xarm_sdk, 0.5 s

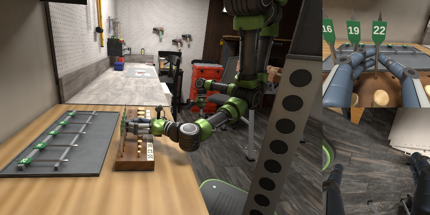R 416 -230 691, 37 -5 -93, 84 -41 36, 126, tips 0 -75 146, 12 74 147, -12 74 147. L 364 482 882, 83 56 2, 56 -83 -2, 4, tips 0 12 145, 12 -9 147, -12 -9 146. Base. Camera -89 927 1177, 53 -78 -34, -81 -58 6
right.set_servo_cartesian([416.0, -229.9, 691.2, 158.8, -6.4, 66.6])
right.set_gripper_position(850)
right.move_thumb(0.0, -74.9, 145.6)
right.move_index(11.5, 73.7, 146.7)
right.move_middle(-11.5, 73.7, 146.7)
left.set_servo_cartesian([363.7, 481.7, 881.7, -44.7, -88.3, -101.0])
left.set_gripper_position(24)
left.move_thumb(0.0, 11.7, 145.1)
left.move_index(11.5, -9.1, 146.6)
left.move_middle(-11.5, -8.7, 146.3)
base.move(0.0, 0.0, 0.0)

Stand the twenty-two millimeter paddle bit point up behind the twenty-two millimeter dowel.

right.set_servo_cartesian([415.9, -230.2, 691.2, 158.8, -6.5, 66.6])
right.move_index(11.5, 73.6, 146.7)
right.move_middle(-11.5, 73.6, 146.7)
left.set_servo_cartesian([363.4, 481.8, 879.7, -52.9, -88.3, -92.7])
left.set_gripper_position(0)
left.move_thumb(0.0, 9.0, 144.0)
left.move_index(11.5, -7.1, 145.6)
left.move_middle(-11.5, -7.2, 145.8)
